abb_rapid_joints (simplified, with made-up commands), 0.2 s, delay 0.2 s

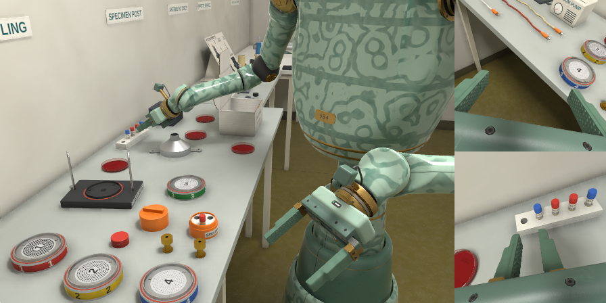R joints -19 34 19 88 0 -47 -101, 327 -662 86, 48 -67 -56, -82 -58 -1, 24. L joints 2 43 -39 116 -2 -51 -108, 441 214 137, 84 -15 -52, -16 -99 1, 110. Torso joints 451. Base. Camera 796 557 523, -52 -76 -39, -82 57 -1
T_ROB_R: MoveAbsJ [-19.5,34.1,18.9,88.2,0.3,-46.7,-100.5], v10, fine, tool0;
T_ROB_R: g_MoveTo 24.1;
T_ROB_L: MoveAbsJ [2.2,42.6,-39.3,116.4,-1.8,-51.3,-107.7], v10, fine, tool0;
T_ROB_L: g_MoveTo 110.0;
Set_torso [450.8];
Set_base [0.0,0.0,0.0];

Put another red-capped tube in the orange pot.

T_ROB_R: MoveAbsJ [-12.8,34.7,22.0,78.1,0.5,-48.9,-99.1], v300, fine, tool0;
T_ROB_L: MoveAbsJ [2.1,42.6,-39.3,116.3,-1.9,-51.1,-107.7], v10, fine, tool0;
